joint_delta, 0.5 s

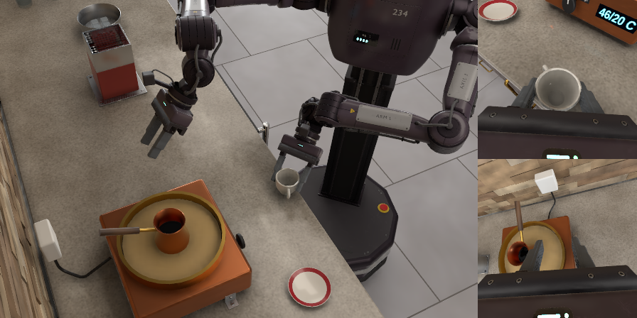R joints 97 56 -79 83 -84 -34 161, 648 -423 1187, 55 -37 -75, -71 -68 -19, 46. L joints 60 2 -96 95 -53 -81 143, 453 -139 940, 78 -13 -62, -17 -99 0, 63. Torso joints 802. Camera 1328 20 2075, -61 -21 -76, -33 94 1

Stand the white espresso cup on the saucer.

R500500500500500500500500 L486505529511482486488497
